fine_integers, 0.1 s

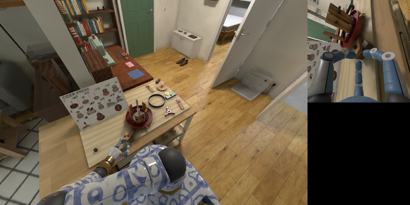R 383 101 68, 54 -75 -39, -23 31 -92, 22, tips 0 -17 137, 18 10 142, -18 10 142. Base. Camera 5 108 855, 55 -36 -75, -55 -83 0
38298,10105,6812,-7376,22492,-15032,2212,0,-1680,13703,1752,1020,14163,-1750,991,14159,0,0,0

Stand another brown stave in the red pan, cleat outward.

39081,9126,6191,-7422,22479,-15065,2660,0,-1678,13713,1995,1183,14398,-1996,1159,14396,1,2,-1
